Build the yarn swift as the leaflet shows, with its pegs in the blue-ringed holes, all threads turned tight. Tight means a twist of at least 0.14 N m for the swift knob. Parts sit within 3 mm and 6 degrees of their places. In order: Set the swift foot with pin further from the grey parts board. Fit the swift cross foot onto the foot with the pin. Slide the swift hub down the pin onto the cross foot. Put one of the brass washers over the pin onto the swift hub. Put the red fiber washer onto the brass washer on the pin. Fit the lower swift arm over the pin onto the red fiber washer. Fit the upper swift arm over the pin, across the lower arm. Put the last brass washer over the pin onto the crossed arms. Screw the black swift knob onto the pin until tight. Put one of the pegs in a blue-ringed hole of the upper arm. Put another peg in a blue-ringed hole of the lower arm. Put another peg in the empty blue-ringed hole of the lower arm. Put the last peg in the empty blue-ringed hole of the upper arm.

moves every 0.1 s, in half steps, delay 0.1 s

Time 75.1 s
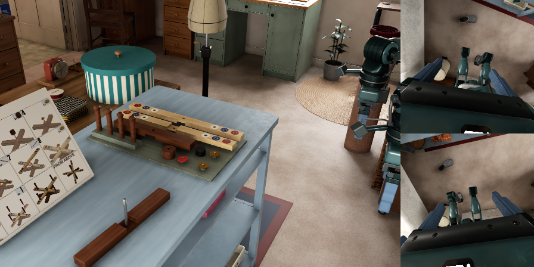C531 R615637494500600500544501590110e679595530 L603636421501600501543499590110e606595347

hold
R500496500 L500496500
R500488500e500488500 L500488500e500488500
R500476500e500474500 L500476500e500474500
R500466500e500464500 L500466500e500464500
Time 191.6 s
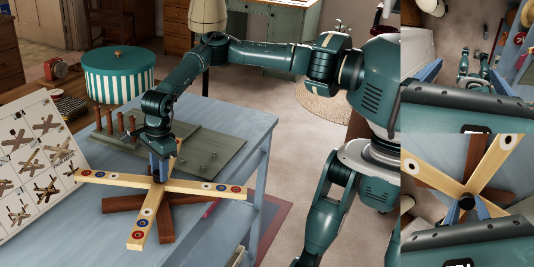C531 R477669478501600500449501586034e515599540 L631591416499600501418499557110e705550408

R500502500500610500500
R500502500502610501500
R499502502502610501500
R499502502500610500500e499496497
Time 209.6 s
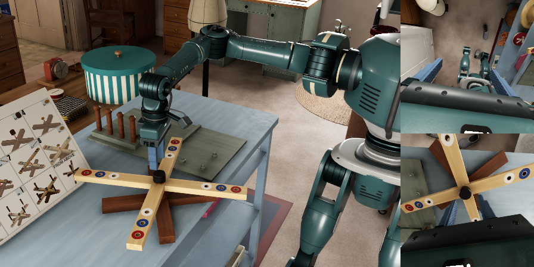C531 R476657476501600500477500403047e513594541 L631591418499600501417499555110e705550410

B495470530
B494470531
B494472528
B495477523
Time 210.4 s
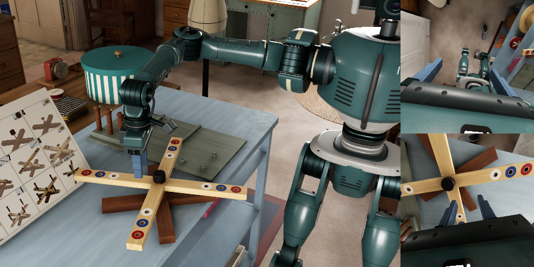C531 R467657468501600500490500400047e494594536 L628591431499600500410499544110e703550433

hold
hold
hold
hold
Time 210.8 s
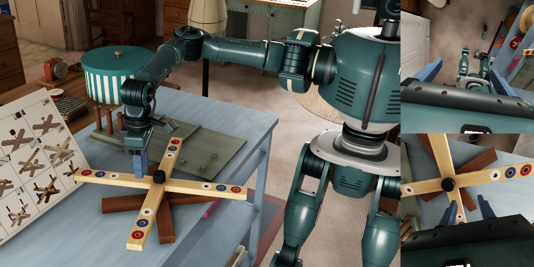C531 R467657468501600500490500401047e495594536 L629591430499600501410499544110e703550433

R496500520500500500494
R491498546500498500500
R485496570
R482496586500496500500
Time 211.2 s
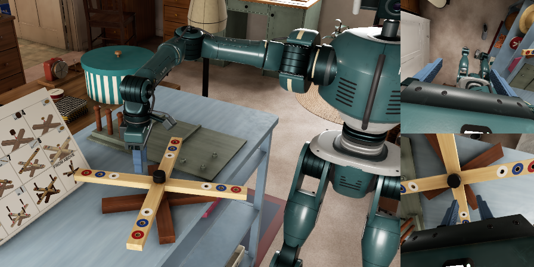C531 R466657474501600500491500400041e495595541 L629591430499600501410499544110e703550433

R478498595
R478498597500496500500
R479498598502496501500
R479496598502496501500
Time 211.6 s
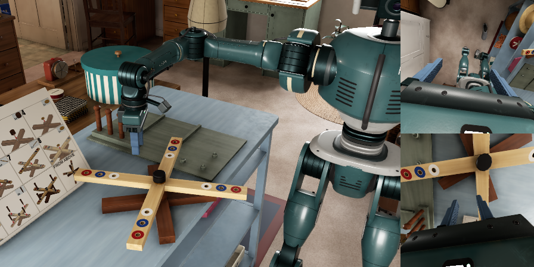C531 R461656495501600500494500400041e498601557 L629591430499600501410499544110e703550433

R479496600
R479496598500496500500
R479496598e531534548
R479498598502496501500e530532541
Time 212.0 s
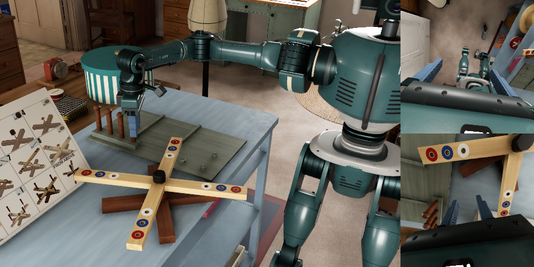C531 R457655517501600500496500400041e505608571 L629591430499600501410499544110e703550433

R479498598502496501500e530528537
R479498598502496501500
R479498593502496501500
R482500586
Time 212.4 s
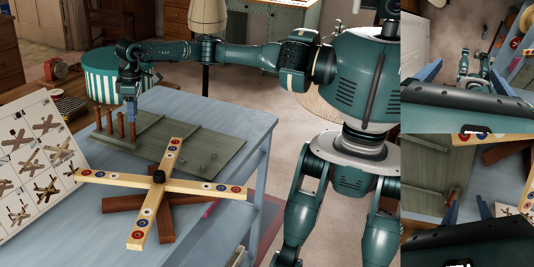C531 R452655538500600500499500400041e511614580 L629591430499600501410499544110e703550433

R487508564500498500500
R491514540
R495510517
R498504506
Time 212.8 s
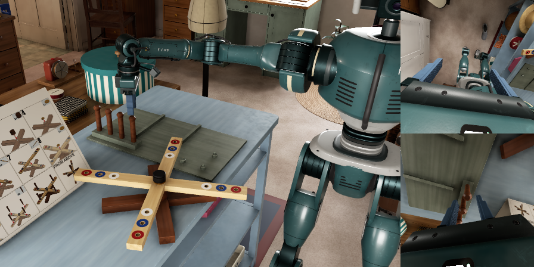C531 R450657551500600500501500400041e515615584 L629591430499600501410499544110e703550433

hold
hold
hold
R502518496e500506500
R501536494499500497500e501510498
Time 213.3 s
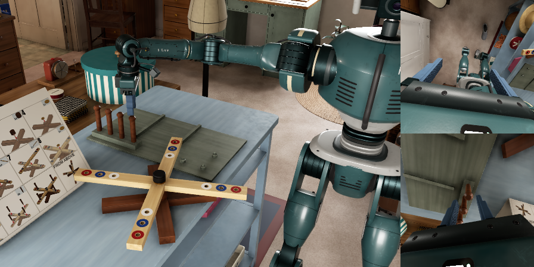C531 R450657551500600500501500400041e515616584 L629591430499600501410499544110e703550433

R502550496e504508502
R501558498e506510502
R502554501
R500540500
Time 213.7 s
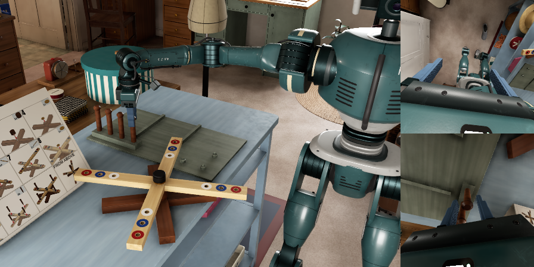C531 R450669550501600500501500400041e515618584 L629591430499600501410499544110e703550433

R500532500
R500526500
R500516500
hold
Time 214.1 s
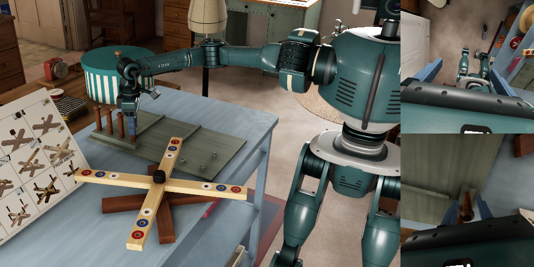C531 R450675550501600500501500400041e516618584 L629591430499600501410499544110e703550433

hold
R500498500500500500460
hold
hold
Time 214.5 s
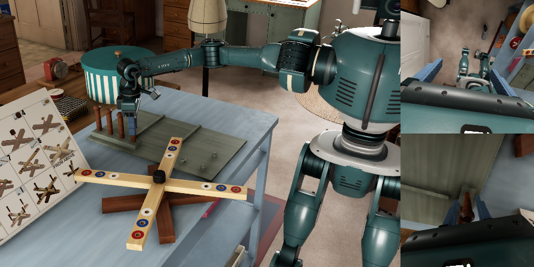C531 R450676550501600499501499400032e516618584 L629591430499600501410499544110e703550433

hold
hold
hold
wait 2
R500476500
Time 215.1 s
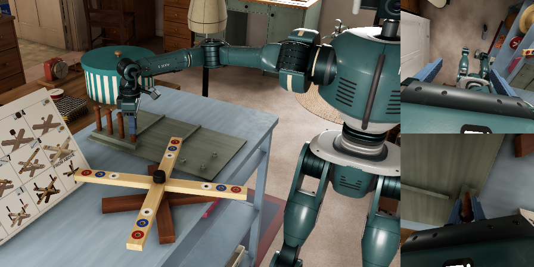C531 R450676550501600500501500400023e516618584 L629591430499600501410499544110e703550433

R500450496
R503428482e493492495
R508420462500494500500e488492488
R511440435500470500500e480484480
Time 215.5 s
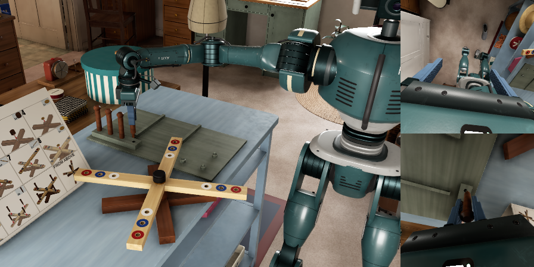C531 R450664547501600499501499400023e515617584 L629591430499600501410499544110e703550433

R513468414500448500500e474480474
R517484401500442500500e468480464
R517490394500444500500
R517492394500448500500
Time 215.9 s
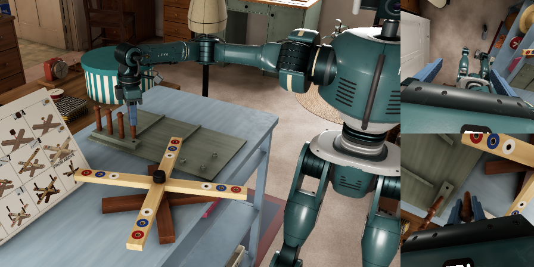C531 R454656528501600500537500407023e510613578 L629591430499600501410499544110e703550433

R520492393498448499500
R520492393498448499500
R518492392500448500500
R518492392500446500500
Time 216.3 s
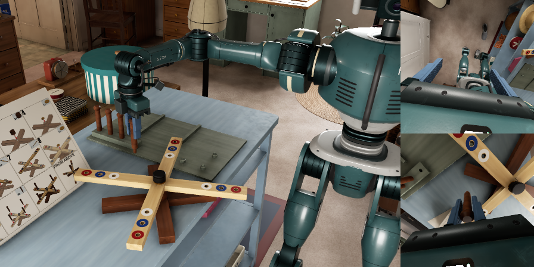C531 R458655505501600500570500429023e502606566 L629591430499600500410499544110e703550433

R518492392497446501500
R517492394497448501500e480464421
R518490392498448499500
R518488392498448499500
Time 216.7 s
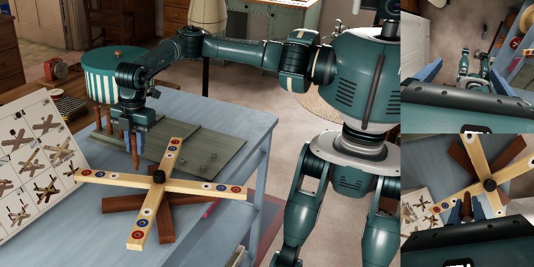C531 R462653481501600500593499463023e496598550 L629591430499600500410499544110e703550433

R520492393500448500500
R517492394499448502500
R518492397497450501500
R516494407498452499500
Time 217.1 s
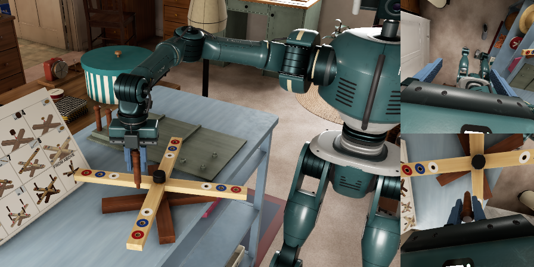C531 R466651458501600500600499502023e495592529 L629591430499600500410499544110e703550433

R512500427500458500500
R508516451499474502500
R505530474
R502522490
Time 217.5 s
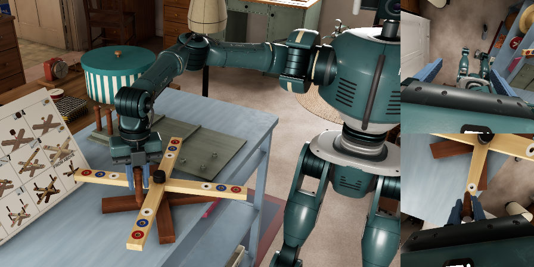C531 R468652444501600500596500527023e498592512 L629591430499600501410499544110e703550433

hold
hold
R503500482501500498500
R508504462503500499500
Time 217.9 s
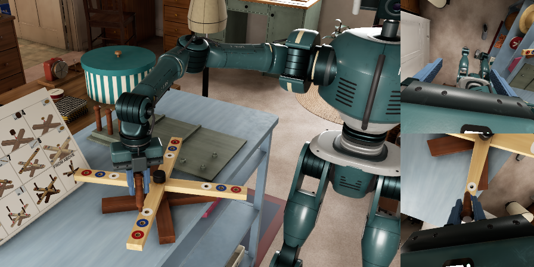C531 R468654443500600499596500527023e498593511 L629591430499600501410499544110e703550433

R510512463504500500500
R506516476503500499500
R502522490503500499500
R500526496504500500500
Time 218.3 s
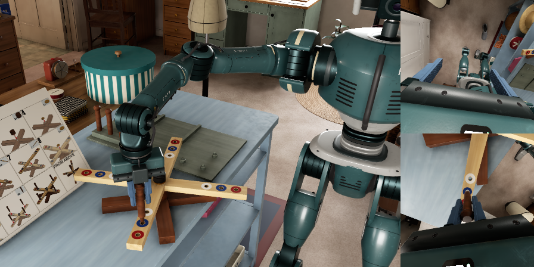C531 R470657436502600502596498527023e501595502 L629591430499600501410499544110e703550433

R501530498504500500500
R501530498504500500500
R500528500505500498500
R500528500505500498500
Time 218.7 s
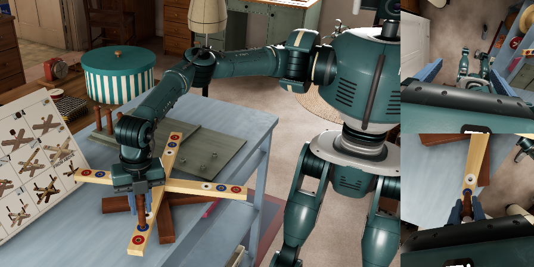C531 R470663435502600506596497526023e502598499 L629591430499600501410499544110e703550433

R500520500
R500510500
hold
hold
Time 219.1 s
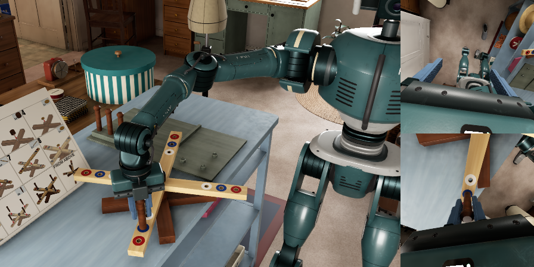C531 R470665435503600507596495526023e503600496 L629591430499600500410499544110e703550433

R499498502496500500500e494488513
R498488504490500502500
R499484506488500503500
R500482504490500502500
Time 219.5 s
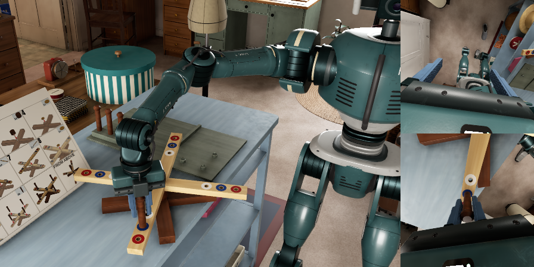C531 R470664436501600503596498527023e502598499 L629591430499600501410499544110e703550433

R501488503496500500500
R500496500498500499516
hold
hold
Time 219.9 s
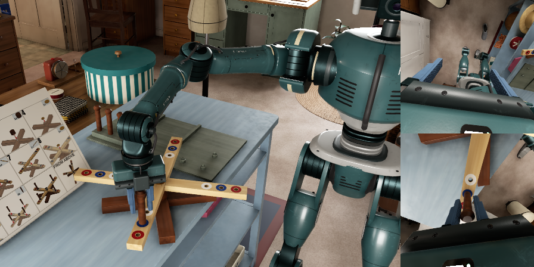C531 R470662436501600499596499527033e500596504 L629591430499600501410499544110e703550433

hold
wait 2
R500478500
R500452500
R500426500
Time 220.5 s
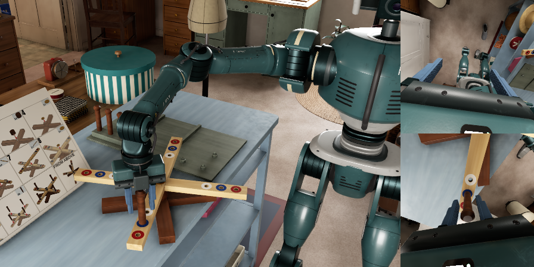C531 R470660436501600499596499527039e500595504 L629591430499600501410499544110e703550433

R498412506500500500503
R491424531
R484450563
R476480586
